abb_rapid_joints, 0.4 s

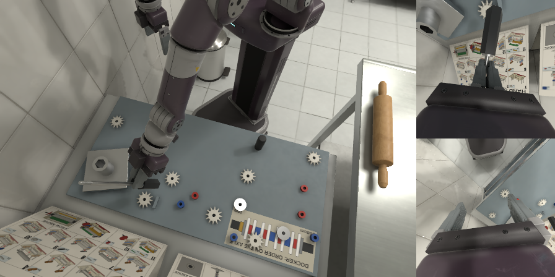R joints -26 13 27 114 0 26 26, 345 -50 282, 0 0 -100, 0 100 0, 94. L joints 9 48 26 78 2 -14 -7, 642 280 204, 66 11 -74, -8 99 7, 9. Torso joints 815. Base. Camera 593 533 849, -26 -33 -91, -80 61 1
T_ROB_R: MoveAbsJ [-26.0,13.0,26.6,114.0,-0.2,26.4,26.2], vmax, fine, tool0;
T_ROB_R: g_MoveTo 94.0;
T_ROB_L: MoveAbsJ [8.7,48.0,25.9,78.3,1.5,-14.3,-7.0], vmax, fine, tool0;
T_ROB_L: g_MoveTo 8.9;
Set_torso [815.0];
Set_base [0.0,0.0,0.0];

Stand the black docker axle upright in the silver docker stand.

T_ROB_R: MoveAbsJ [-26.0,13.0,26.6,114.1,-0.1,26.3,26.1], vmax, fine, tool0;
T_ROB_L: MoveAbsJ [-1.0,50.4,27.0,75.0,4.9,-28.5,-6.3], vmax, fine, tool0;
T_ROB_L: g_MoveTo 0.2;
Set_base [0.1,0.0,0.0];
